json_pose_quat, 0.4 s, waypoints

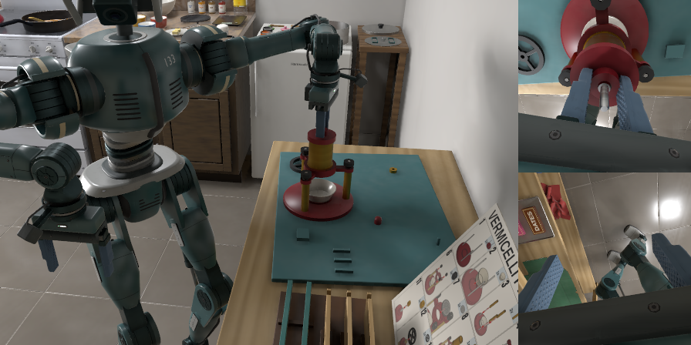R 404 -312 1014, 0 -1 -100, -72 -69 1, 96. L 366 337 1077, 0 0 -100, 51 -86 0, 27. Base. Camera 1151 -480 1608, -68 53 -50, 62 78 -1
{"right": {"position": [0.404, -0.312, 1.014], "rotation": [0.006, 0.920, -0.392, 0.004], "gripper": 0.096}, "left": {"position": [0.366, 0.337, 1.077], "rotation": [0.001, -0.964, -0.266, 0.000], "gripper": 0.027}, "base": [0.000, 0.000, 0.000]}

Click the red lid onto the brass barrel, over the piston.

{"right": {"position": [0.404, -0.312, 1.013], "rotation": [0.003, 0.920, -0.392, 0.001]}, "left": {"position": [0.366, 0.337, 1.071], "rotation": [-0.004, -0.963, -0.269, -0.004], "gripper": 0.000}}
